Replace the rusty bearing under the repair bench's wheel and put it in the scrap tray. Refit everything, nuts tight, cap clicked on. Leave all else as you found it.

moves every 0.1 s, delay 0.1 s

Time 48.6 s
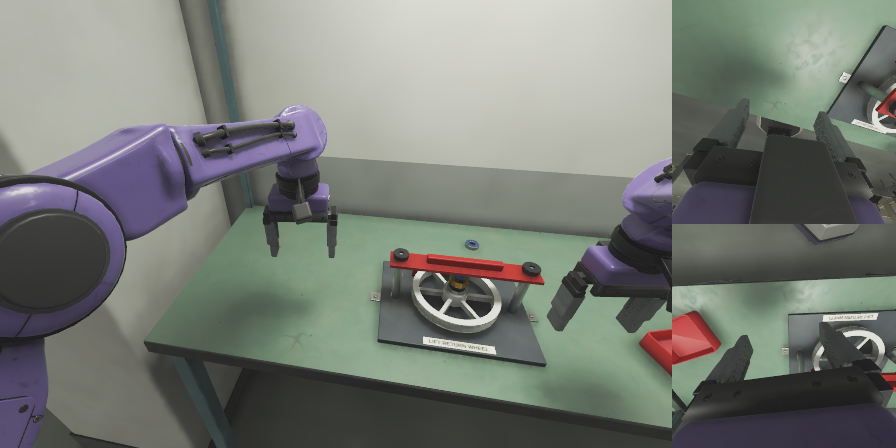C534 R596596332500600500400500501094e548513269 L485592368500600500600500499094e452528291 E502535

hold
R500498500 L500497500
R500492500e500492500 L500491500e500492500
R500483500e500483500 L500483500e500483500
R500474500e500475499 L500474499e500475500
R500467499e500472498 L500468499e500472499
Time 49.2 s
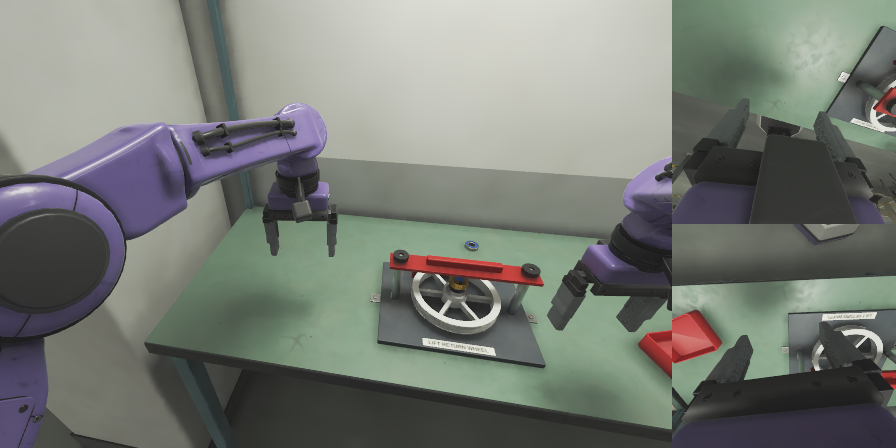C534 R596596332500600500400500501094e548513269 L485591368500600500600500498094e452528291 E502535

R500468499e500472498 L500468499e500472500
R500470500e500472499 L500470500e500473500
R500472500e500473500 L500472500e500473500
R500473500e500473500 L500474501e500473500
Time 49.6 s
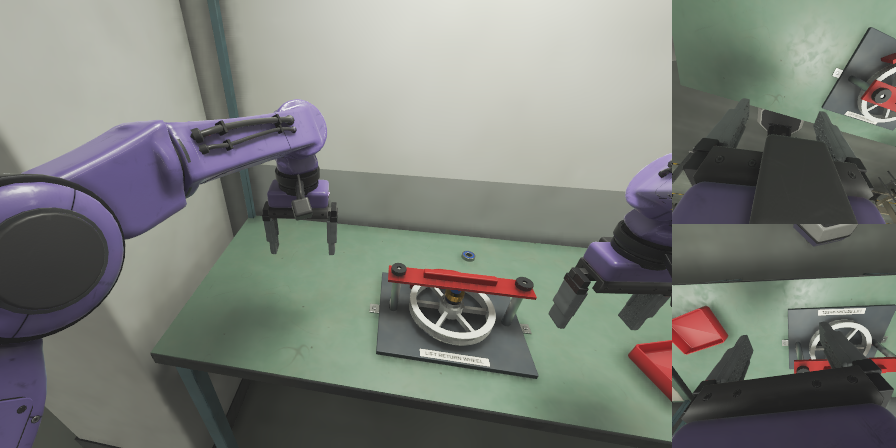C534 R596594332500600500400500501094e549512268 L485590368500600500600500498094e452526291 E502535

R500473500e500473500 L500474500e500473500
R500475500e500473501 L500475500e500473500
R500480500e500475503 L500480500e500474501
Re500483502 L500488500
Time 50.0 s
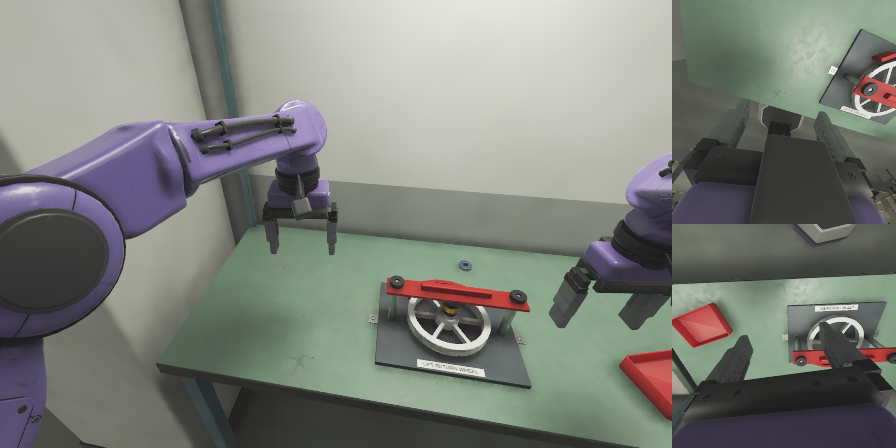C534 R596594332500600500400500501094e549513268 L485590368500600500600500499094e452528291 E502535

hold
hold
hold
hold
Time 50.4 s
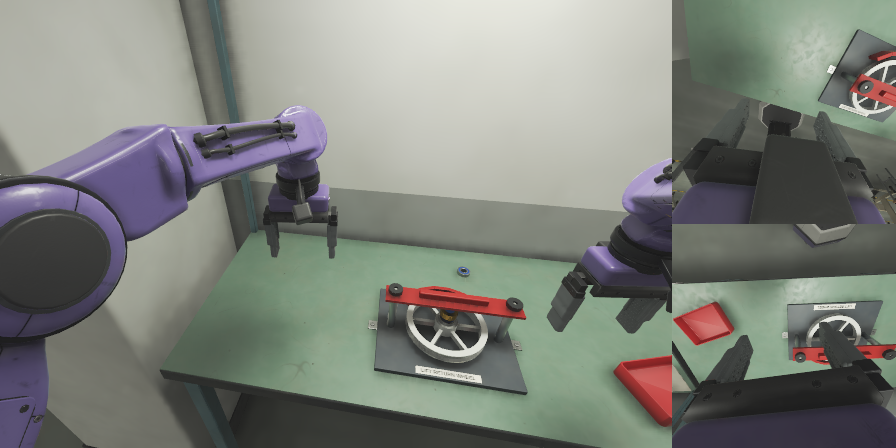C534 R596596332500600500400500501094e549513269 L485592368500600500600500499094e452528291 E502535

hold
B500500497
B500500489
B500500477
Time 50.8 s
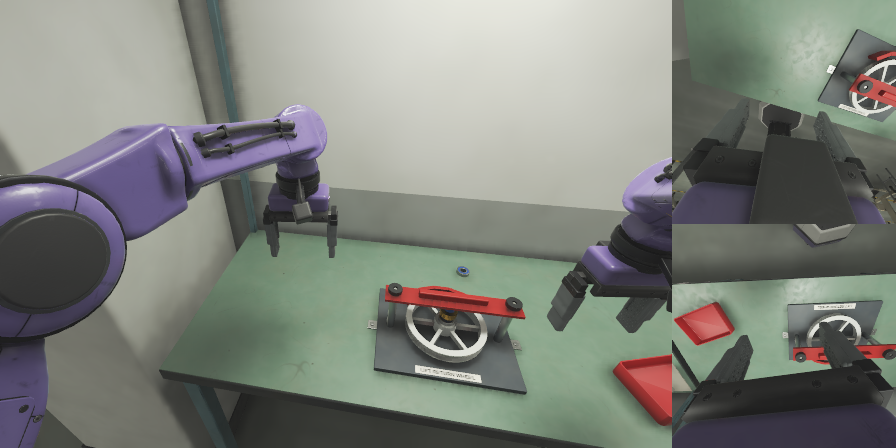C534 R596596332500600500400500501094e549513269 L485592368500600500600500499094e452528291 E502535

R501500499 B500500465
B500500454
R502500498 L503499499 B500500444
B500500436
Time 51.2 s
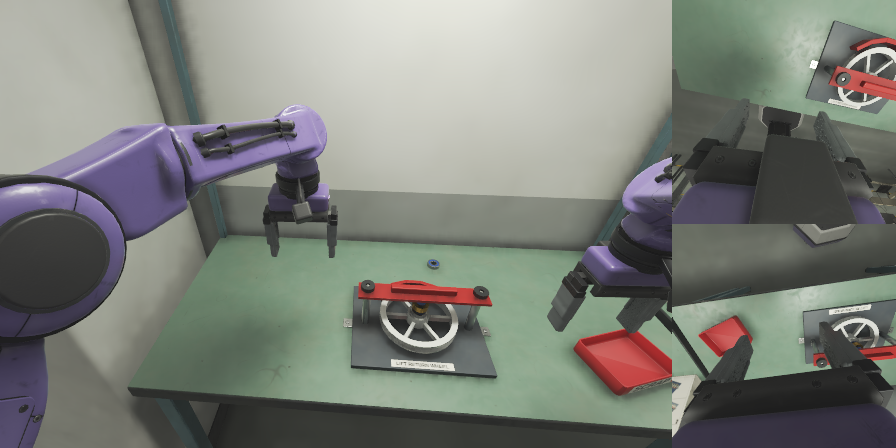C534 R596596332500600500400500501094e549513269 L485592368500600500600500499094e452528291 E502535

B500500429
L501500500 B500500425
R501500499 B500500422
B500500421
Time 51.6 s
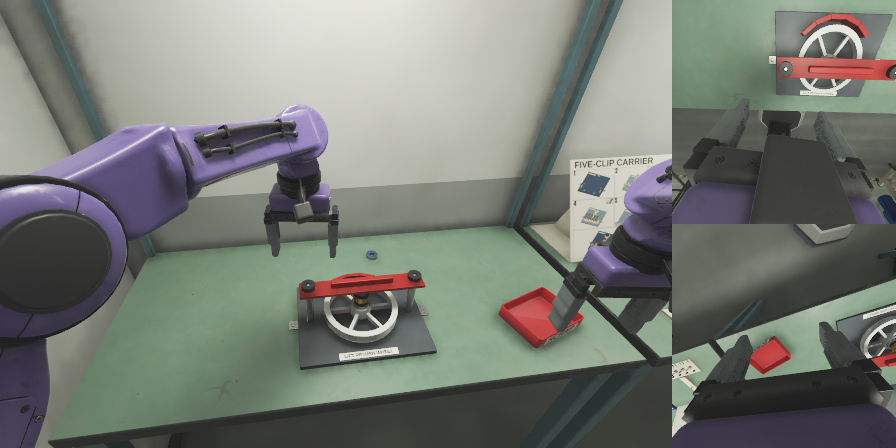C534 R596596332500600500400500501094e547513270 L485592368500600500600500498094e450528290 E502535

B500500422
B500500425
B500500430
B500500437
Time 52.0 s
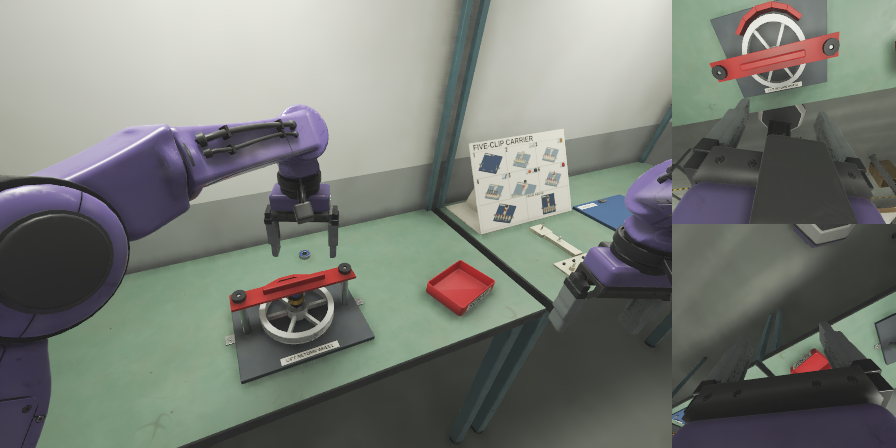C534 R596596332500600500400500501094e549513269 L485592368500600500600500499094e452528291 E502535

R499499500 B500500446
B500500455
R498499501 B500500466
L498500500 B500500478
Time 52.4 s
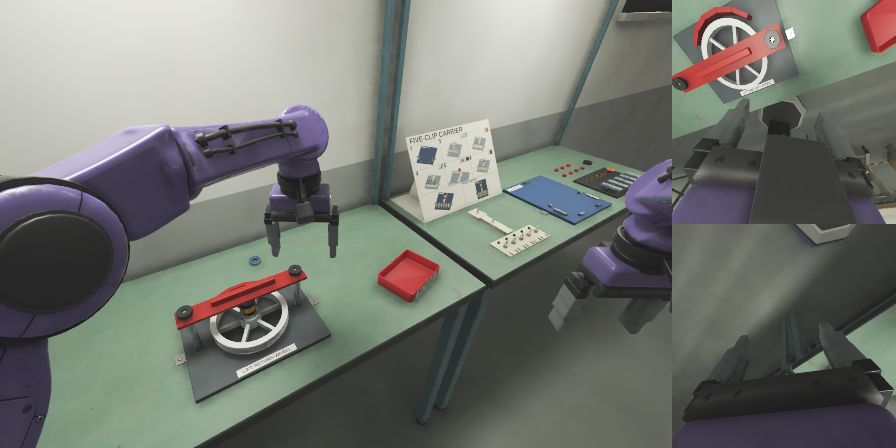C534 R596596332500600500400500501094e548513269 L485592368500600500600500499094e452528291 E502535

B500500490
R498500501 L497500500 B505500498
B516500501
B530500501
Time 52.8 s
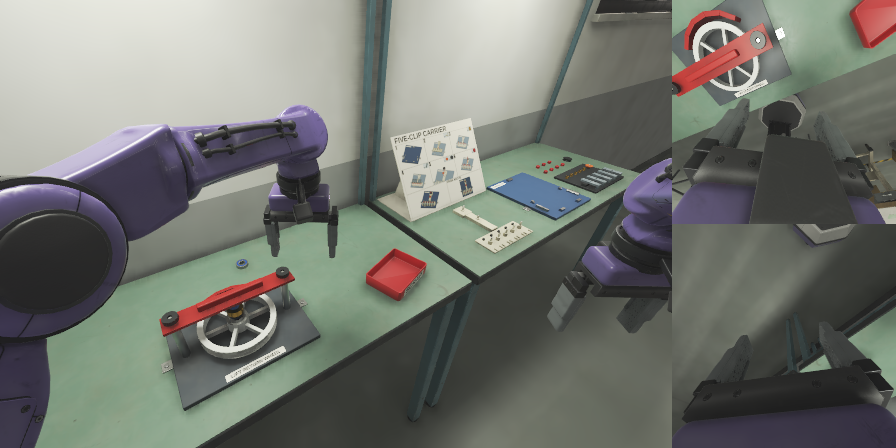C534 R596596332500600500400500501094e549513269 L485592368500600500600500499094e452528292 E502535

B542500500
B552500500
B559500500
B563500500
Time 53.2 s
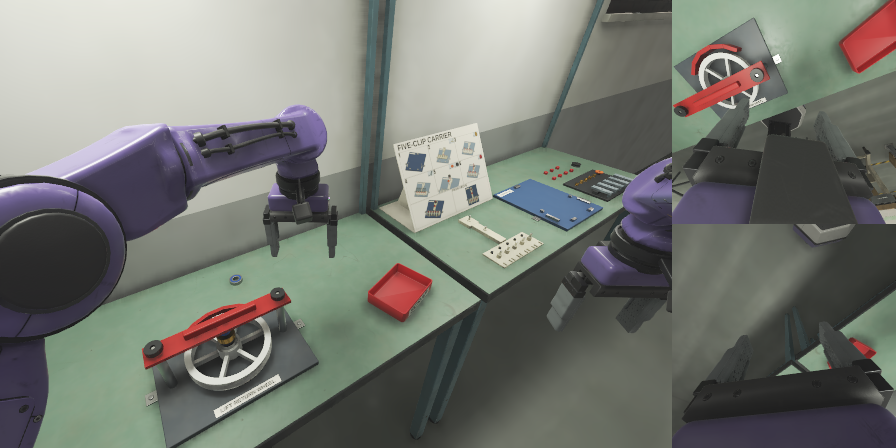C534 R596596332500600500400500501094e548513269 L485592368500600500600500499094e452528291 E502535

B563500500
B560500501
B554500501
B546500500
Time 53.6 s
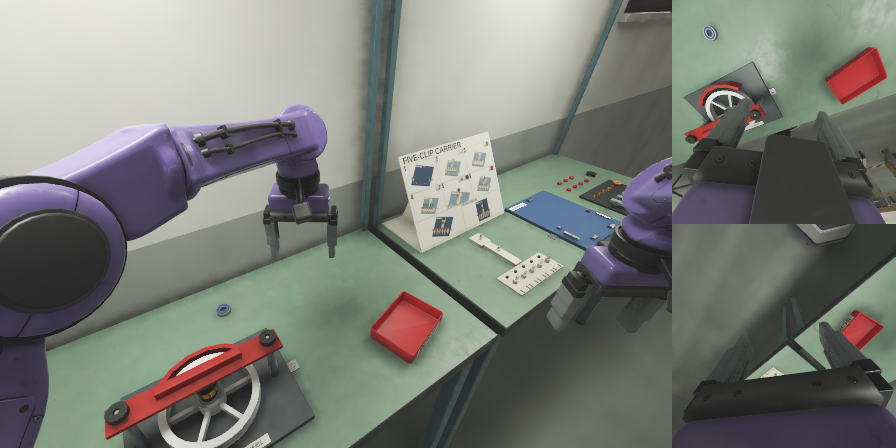C534 R596596332500600500400500501094e549513268 L485592368500600500600500499094e452528290 E502535

B535500500
B521500500
B508500501
B501500507
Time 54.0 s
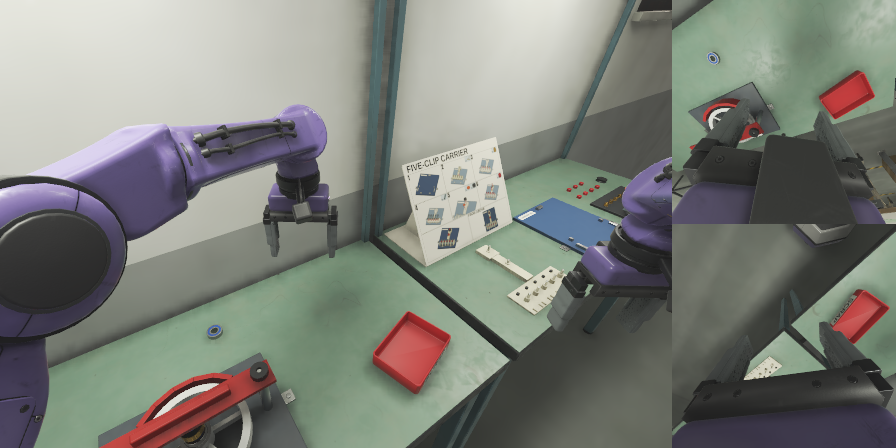C534 R596597332500600499400500501094e549513268 L485592368500600499600500499094e452528290 E502535

B499500519
R499499500 L498499499 B499500532
B500500544
R497500503 B500500554
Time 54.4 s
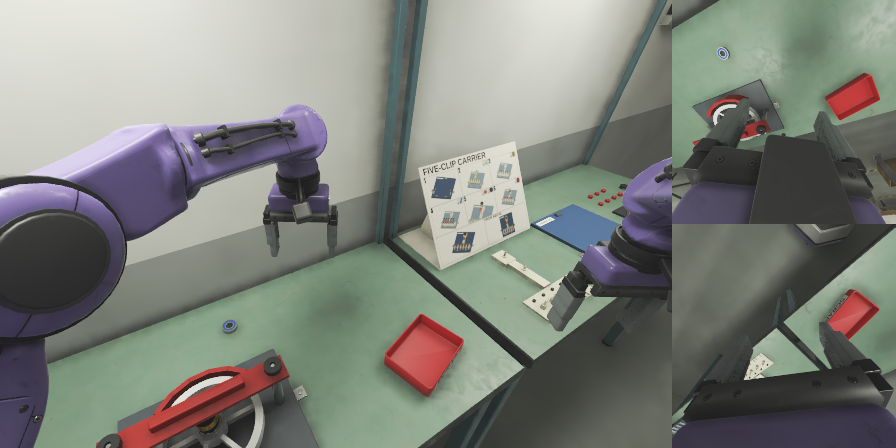C534 R596596332500600500400500501094e548513269 L484592368500600500600500499094e451528291 E502535

L498500500 B500500563
B500500570
R499499499 B500500575
L499500500 B500500577
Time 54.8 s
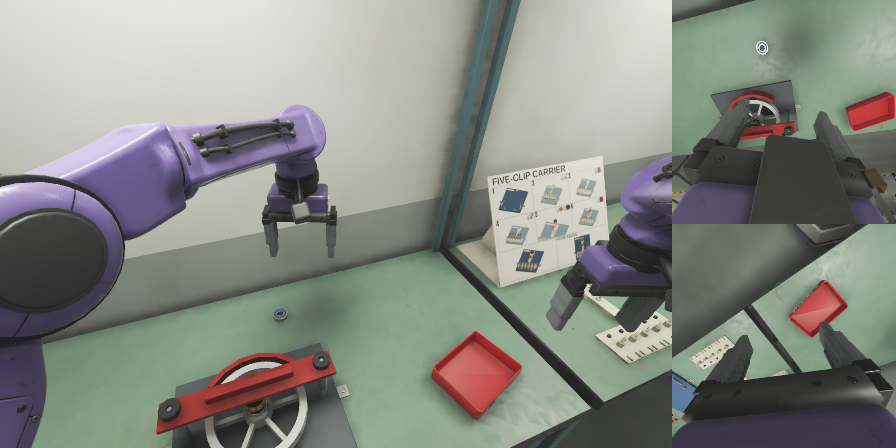C534 R596596333500600500400500501094e548513269 L484592368500600500600500499094e452528291 E502535

B500500578
L499500500 B500500576
B500500573
B500500567
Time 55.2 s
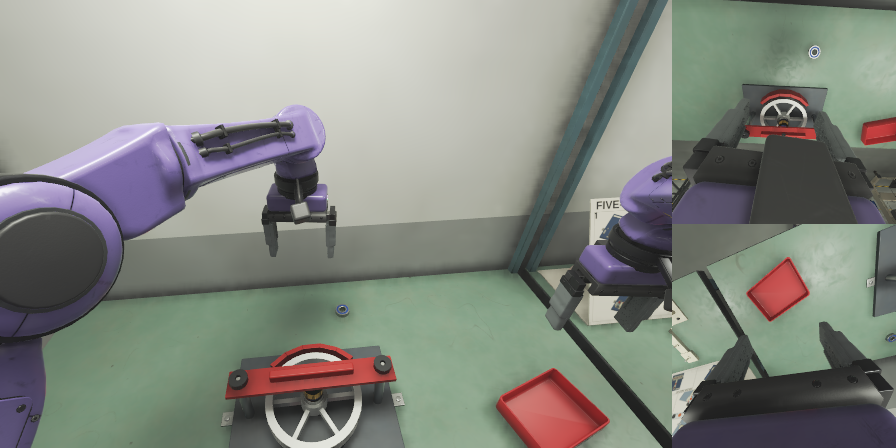C534 R596596333500600500400500501094e550513267 L484592368500600500600500499094e454528292 E502535

B500500560
B500500550
R501500499 L502500500 B500500539
B500500527
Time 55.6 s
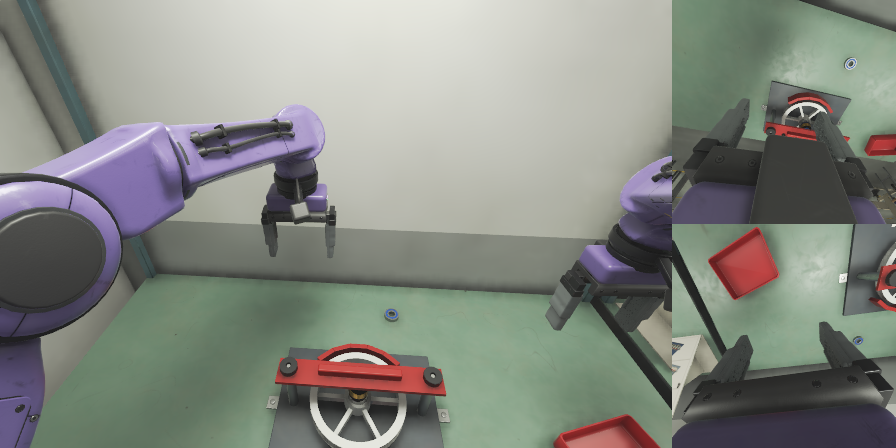C534 R596596332500600500400500501094e549513269 L484592368500600500600500499094e452527291 E502535

B500500514
R502500498 L503499500
hold
hold
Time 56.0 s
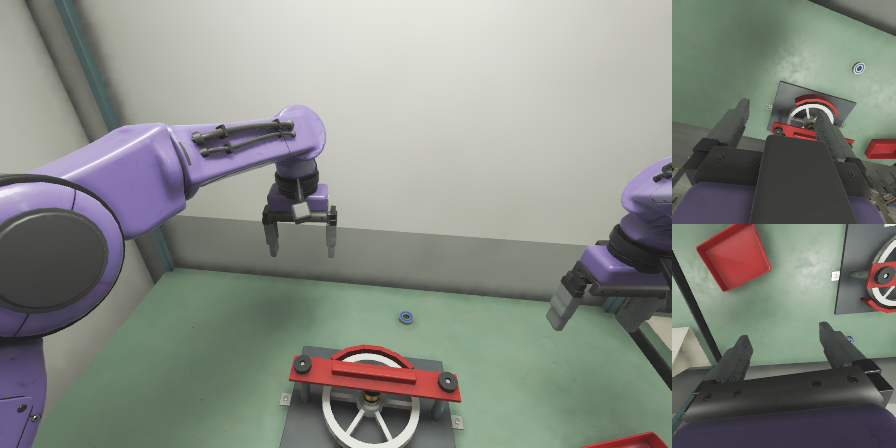C534 R596596332500600500400500501094e549513269 L485592368500600500600500498094e452528291 E502535

hold
hold
hold
E497509
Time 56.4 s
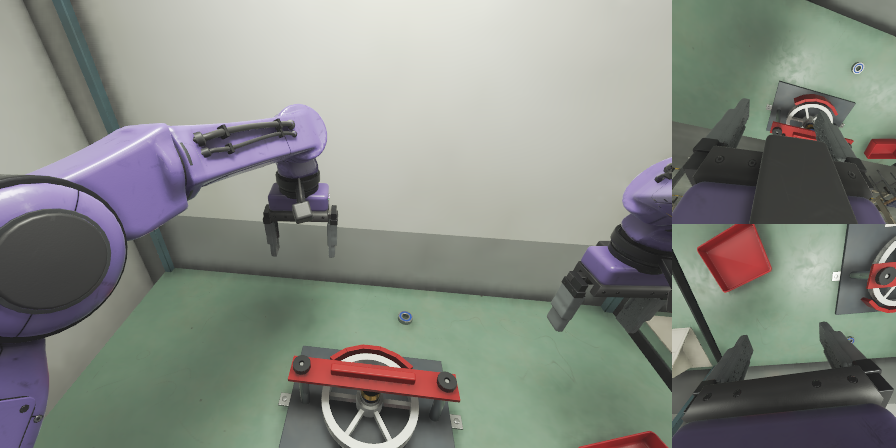C534 R596596332500600500400500501094e549513269 L485592368500600500600500498094e452528291 E502535

E487532
E475562
E465586
E463591
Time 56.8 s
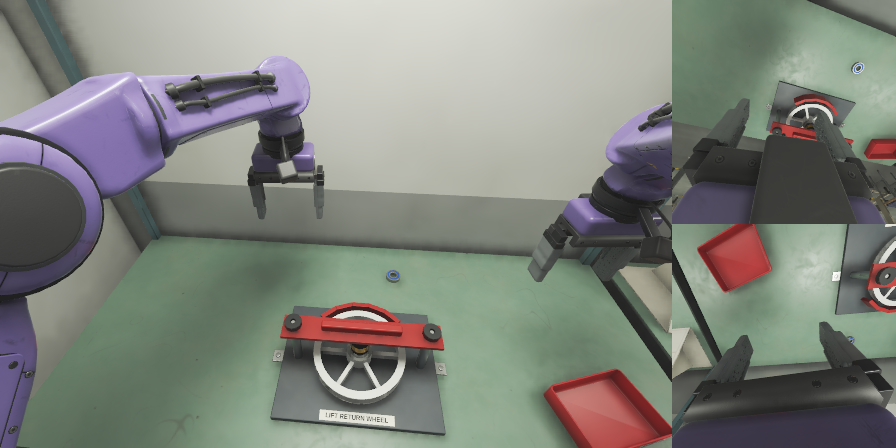C546 R587593342500600500400500493094e545510275 L474589369500600500600500507094e447525289 E497546

E470573
hold
hold
hold
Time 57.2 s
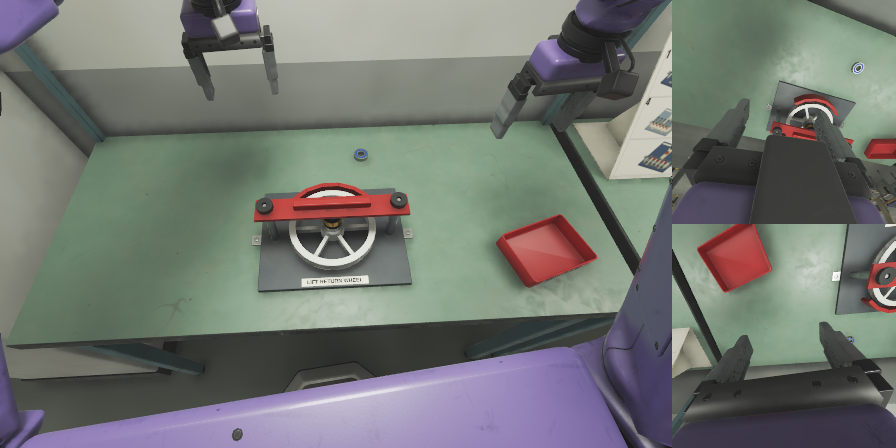C560 R576590354500600500401500483094e541506283 L460585369500600500599500517094e442521287 E491561

hold
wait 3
R500500499
R500504497498501500500
R500510491495502501500e509498503
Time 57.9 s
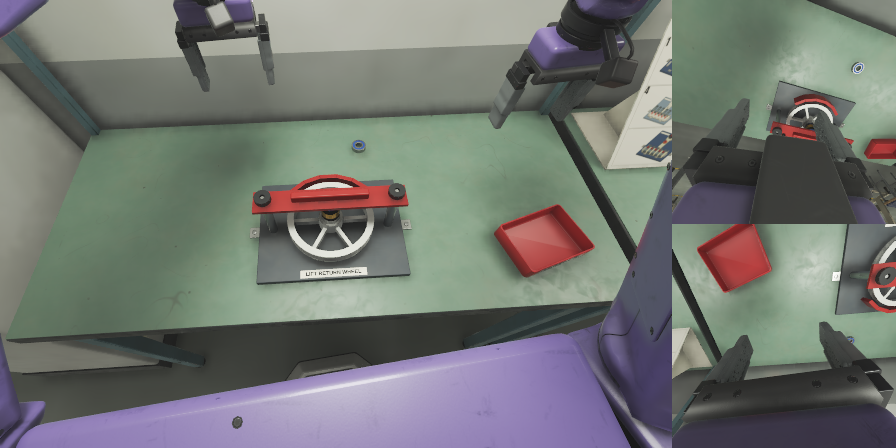C560 R576590354500600499401500483094e541506283 L460585369500600500599500517094e442521287 E491561

R500518484491503502500e519497505
R499525477487503503500e529496506
R498530470483504503500e537497508
R495534464480503503500e544498509
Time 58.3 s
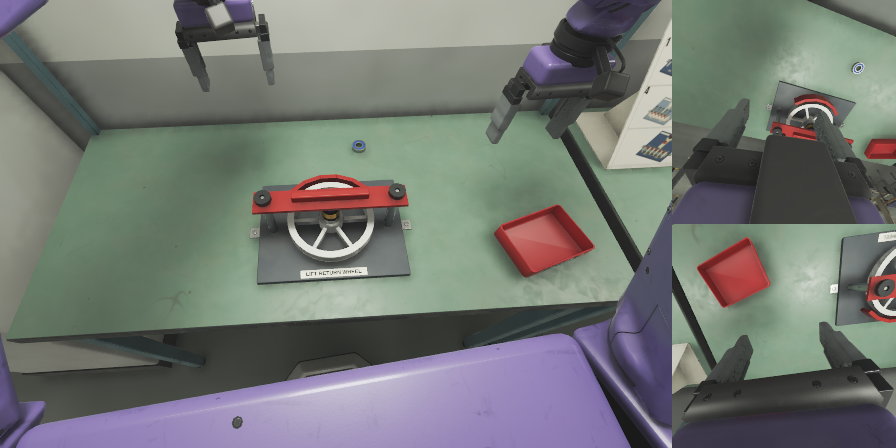C560 R575597348497599486401495487094e549505285 L460585369500600500599500517094e442521287 E491561

R492535460479502502500e552500509
R490533459479500501500e559503509
R489530460481498500500e564508508
R488526464484496499500e568513506
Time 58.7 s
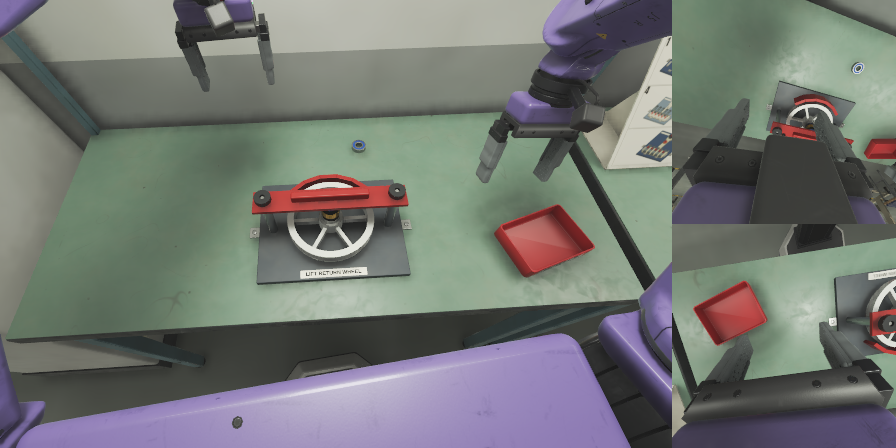C560 R573608334496593463401491490094e567506288 L460585369500600500599500517094e442521287 E491561

R487523471489495497500e570519504
R486518481495494496500e570525502
R486514491502494496500e568530499
R486509501509495497500e565534496
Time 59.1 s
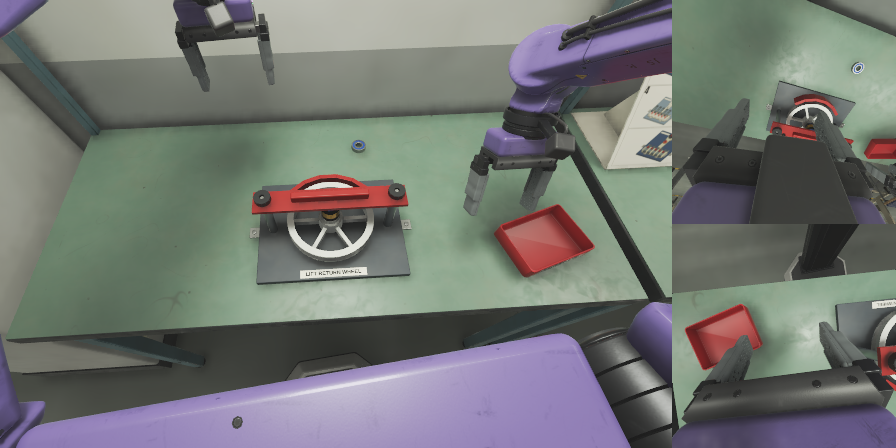C560 R568615326502589455401494484094e590513290 L460585369500600500599500517094e442521287 E491561

R486504510514497498500e560538493
R486499518518500498500e555540492
R488495523521502499500e548541491
R489491526522505501500e541539490
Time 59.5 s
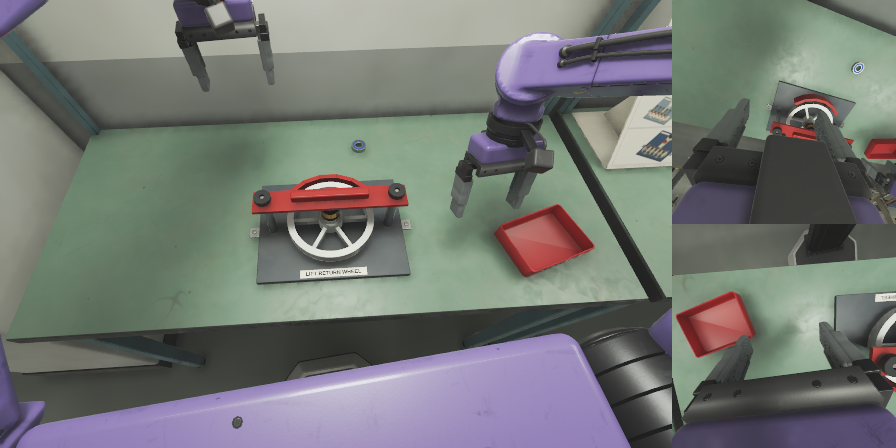C560 R564616331505596472402500481094e608526288 L460585369500600500599500517094e442521287 E491561

R491489526521507502500e534536490
R494488524519507502500e527531490
R496488520516507502500e520525492
R498491514512505502500e514519494
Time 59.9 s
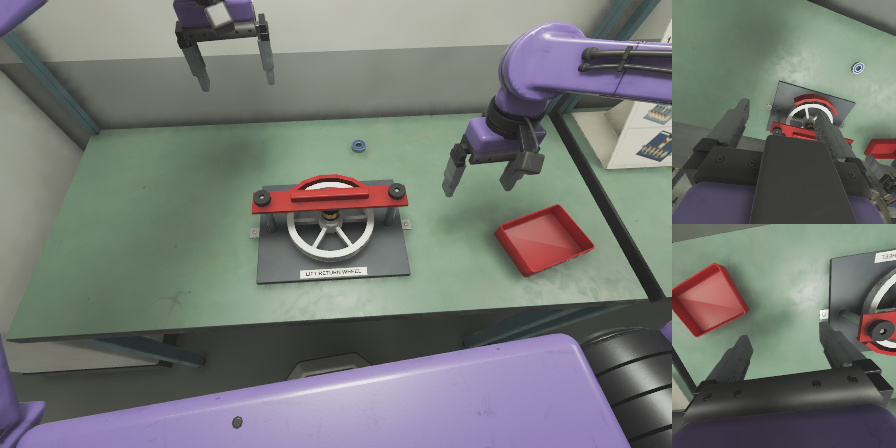C560 R561612339501600494401501489094e618536285 L460585369500600500599500517094e442521287 E491561

R498494509e509511496
R499497504504502501500
hold
hold
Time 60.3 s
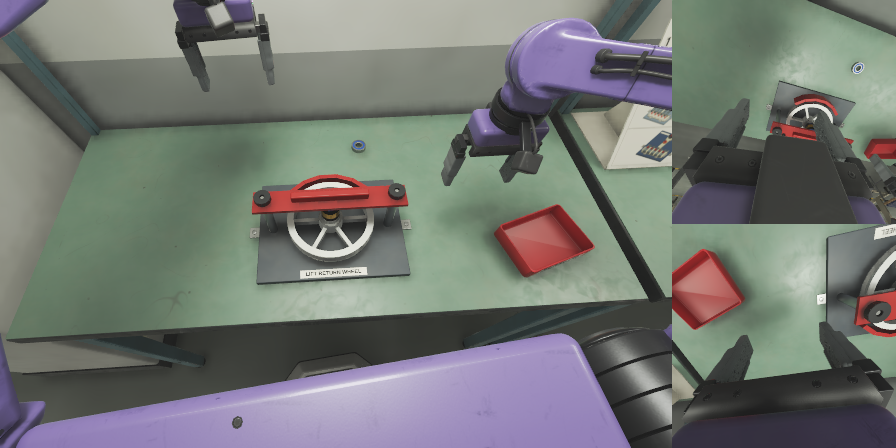C560 R561611341500600500400500492094e620539284 L460585369500600500599500517094e442521287 E491561

hold
R488498499499510500500 L502504491500521500500
R476496498499521500460 L504509483500541500500
R464494497500537500460e469464514 L505512478500558500500
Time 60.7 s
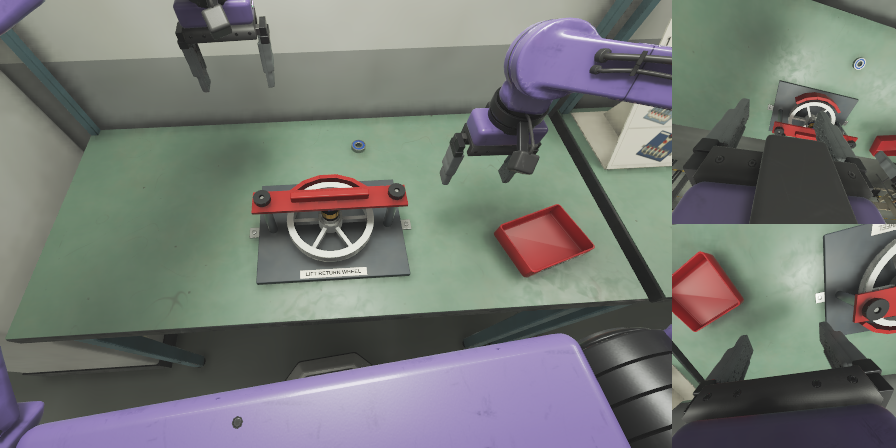C560 R558610341500600500400500501076e617536285 L460586367500600500600500499094e440520286 E491561

R456493496500548500470e461459514 L504513477500565500500
R453494496500556500500e454458513 L504511478500567500500
R453496496500559500500e449458511 L504511480500568500460
R454498496500559501500e446462508 L505510481500568500460
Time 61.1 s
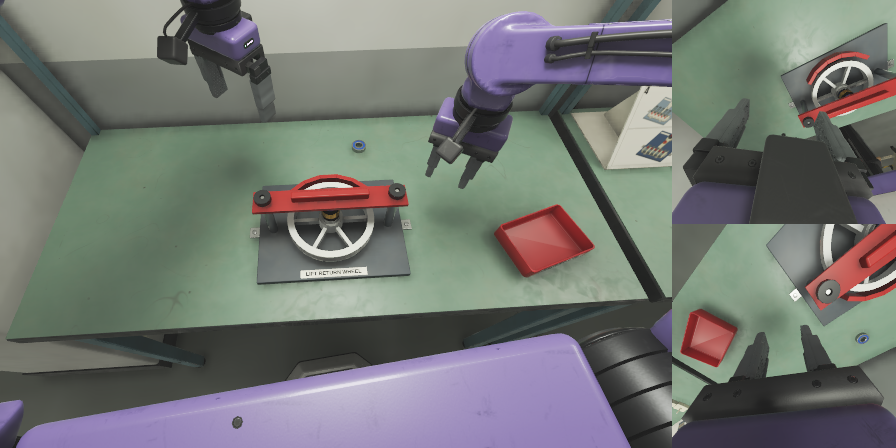C560 R544608340501600500417501556046e603522290 L462590360500600500572500431089e432517283 E491561

R455500496500556501500e446467507 L505510482500568500460
R462505497500546501500e452476506 L504510482500568500488
R470509498500535501500e462484506 L504510483500568500500
R482509498500521501500e477492505 L504510483500568500500
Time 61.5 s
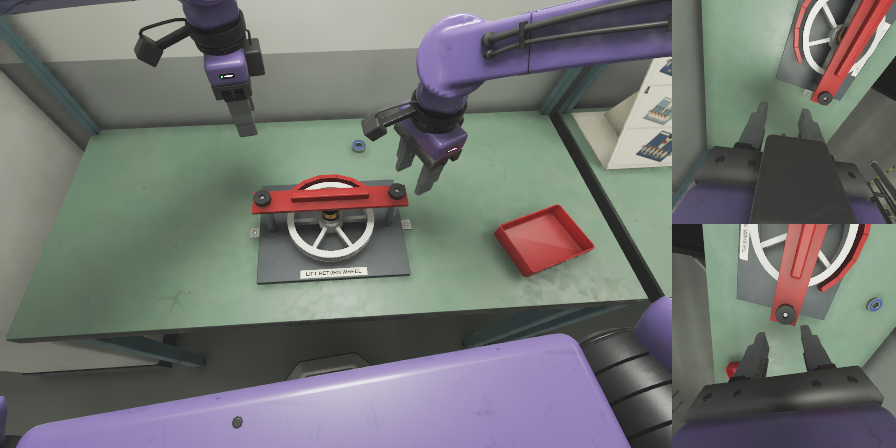C560 R531609338500600500460500592046e587513292 L464594354500600500503500400046e423520283 E491561

Re489497502 L504510484499568500500
L504510484500568500500
R500500500 L504510483500568500500e474521506
L504510483500568500500e475522506
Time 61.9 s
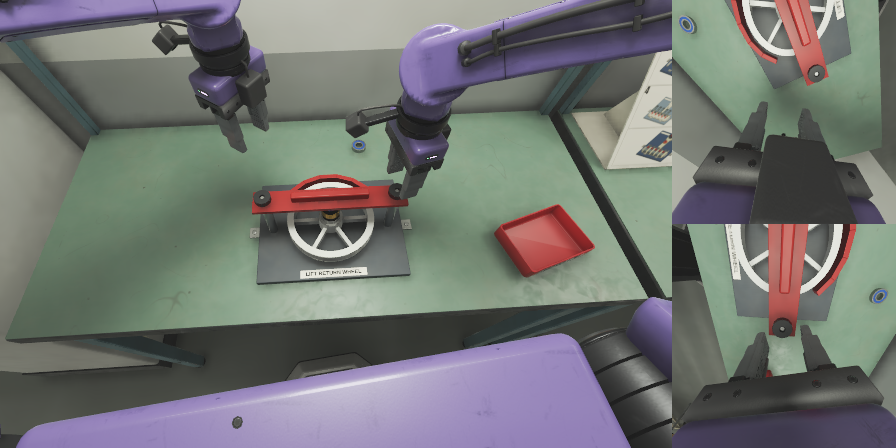C560 R528611338500600500468500595046e584512292 L465597349500600500439500421046e416524284 E491561

L504510483500567500500e477523506
L504511484500567500500e479524506
L504511484500568500500e480525506
L504512483500568500500e481526506
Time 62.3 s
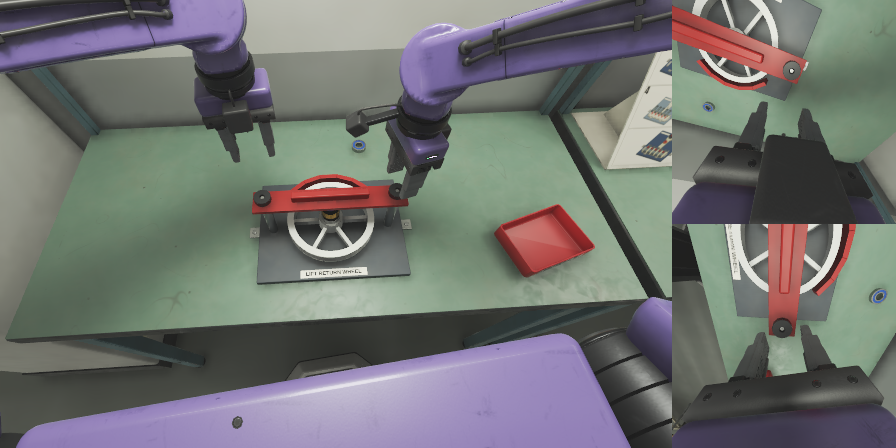C560 R529611338500600500468500595046e584512292 L466601343500600500400500496046e406533286 E491561

L504513482500568500500e483526505
L504514482500568500500e484527505
L504515482500567500500e486528505
L504518483500565500500e487529505
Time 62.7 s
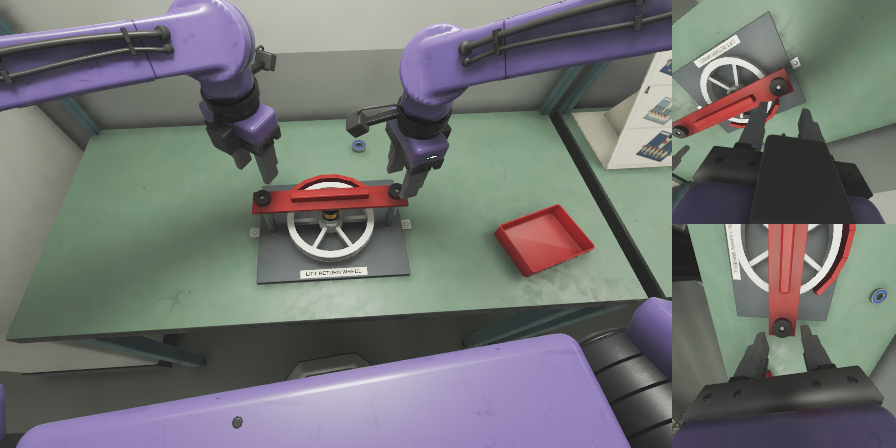C560 R529611338500600500468500595046e584512292 L468605337500600500426500568046e400542288 E491561

L504519484499559500500e489529505
L502515489499541500500e493520503
L501508494500522500500
hold
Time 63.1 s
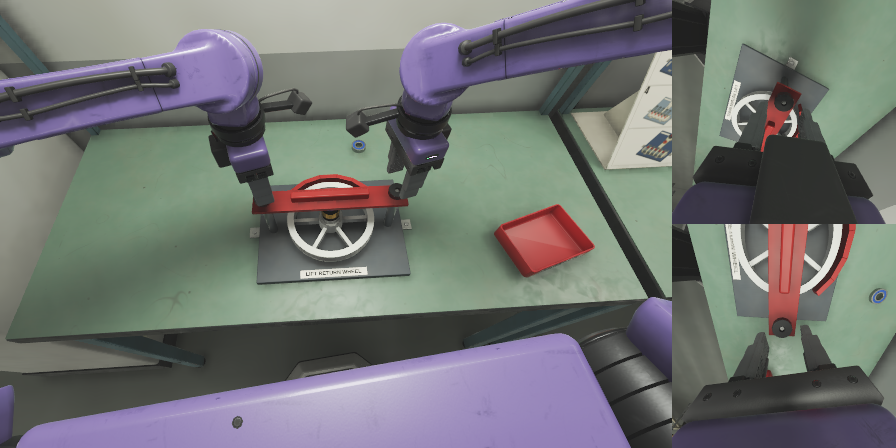C560 R529611338500600500468500595046e584512292 L469610333500600500471500596046e398549289 E491561

hold
hold
hold
R499507499500507499500 L499507500
R497513498500513499500 L498514500
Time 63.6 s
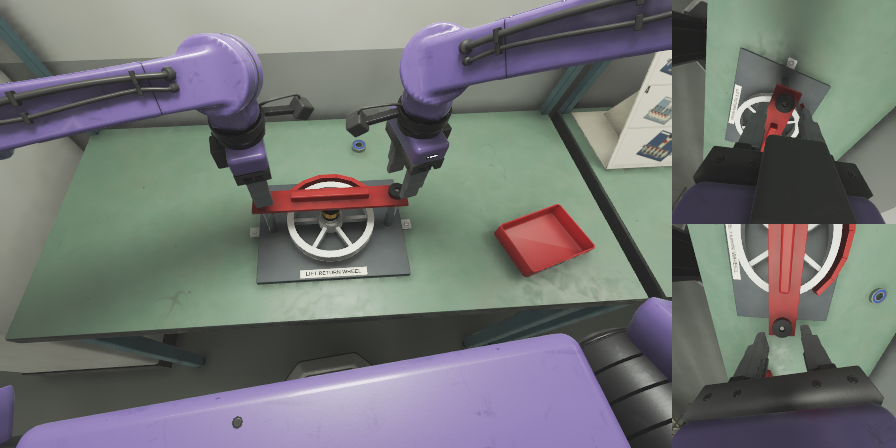C560 R529611338500600500468500595046e584512292 L469610333500600500473500596046e397549289 E491561

R497517497500512500500 L497518500
R497516498 L497517500
R498513498e497503507 L498513500
R500509499500501500500 L500509499
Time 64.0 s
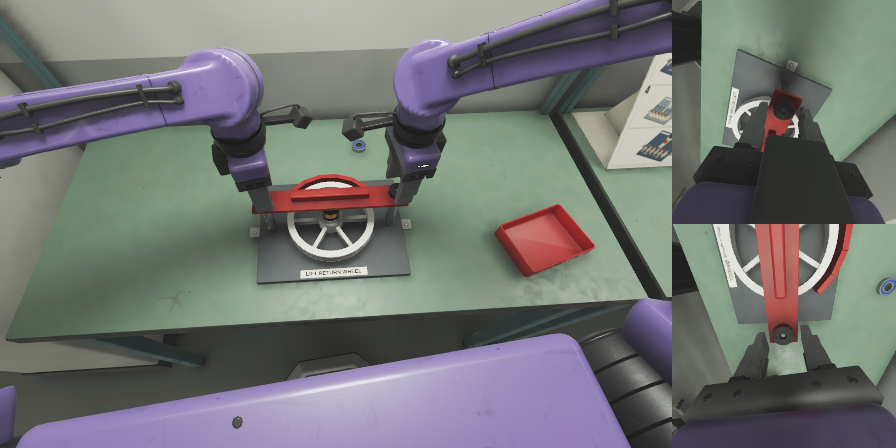C560 R528616337500600500480500598046e580512294 L468616333500600500473500596046e397552289 E491561

R500505500 L500505499
R500502500500500500460 L500502500500500500460
R499501500500500500460 L499501500500500500460
R500500500500500500460 L500500500500500500460
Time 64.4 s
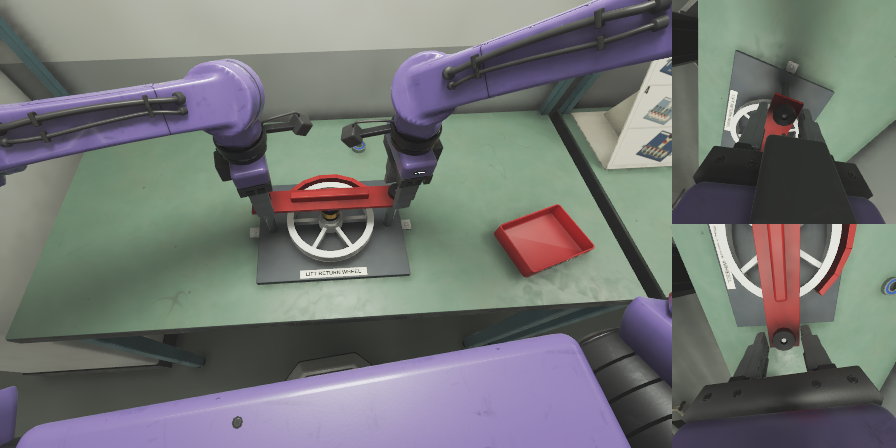C560 R528618337500600500480500598041e579512295 L468618333500600500473500596044e397553289 E491561

L500500500500500500490
R500500500500496500500 L500500500500496500490
R500500500500475500500 L500500500500475500490
R500500500500451500500e524518511 L500500500500451500500e504486498
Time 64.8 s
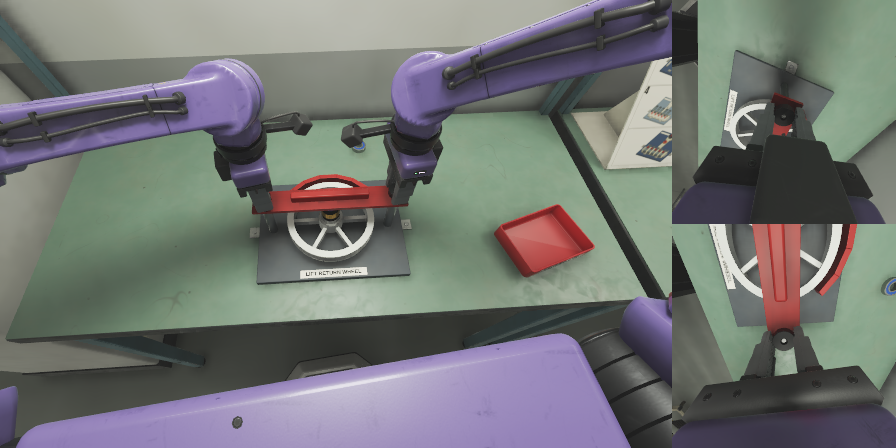C560 R528618337500600500478500597028e580513295 L468618333500600500470500595028e397552289 E491561

R500500500500432500500 L500500500500433500500
R500500500500425500500e534530516 L500500500500425500500
R500500500500422501500 L500500499500422500500
R499500500500422501500e530533514 L500500499500421500500e511473495
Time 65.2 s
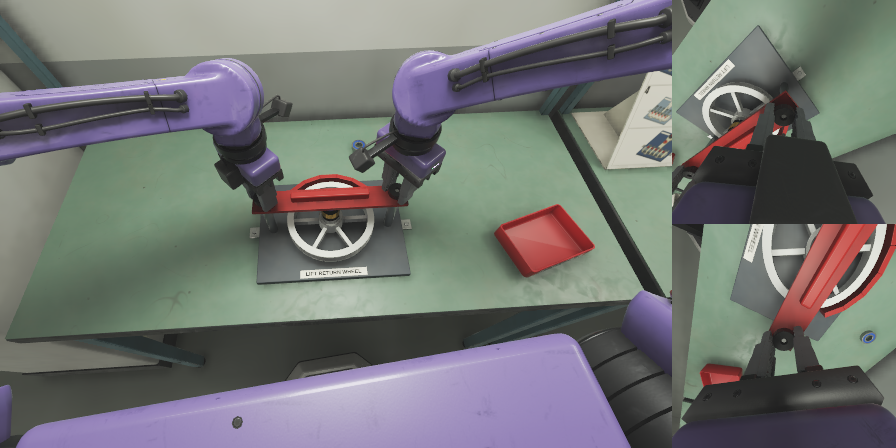C560 R528618337501600500418500557028e590521300 L468618333500600500414500551028e399544288 E491561

R499500500500422501500 L500500499500421500500
R500500500500422500500e523532512 L501500499500422500500
R500500500500421500500 L501500499500422500500
R500500500500421500500e517529510 L501500499500421500500e519472493
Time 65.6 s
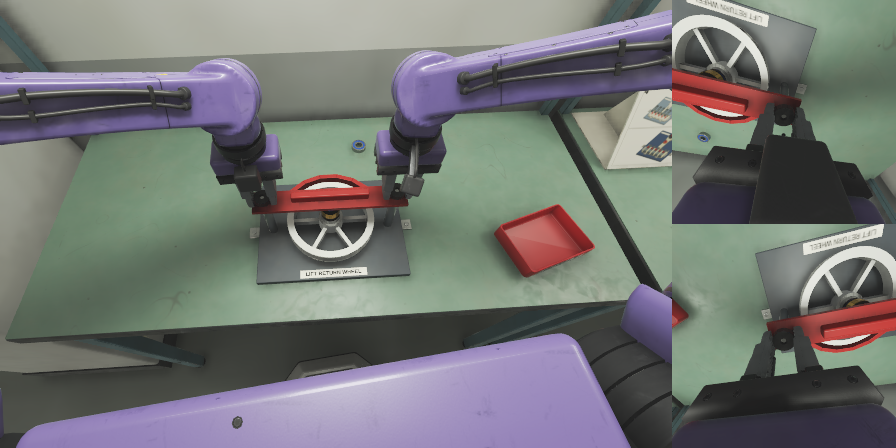C560 R528618337500600500404500472028e598531304 L468618333500600500406500465028e404535286 E491561

R500500500500421500500 L501500499500421500500
R500500500500422500500e511527508 L501500499500421500500
R500500500500422500500 L501500499500422500500
R500500500500422500500 L502500500500421500500
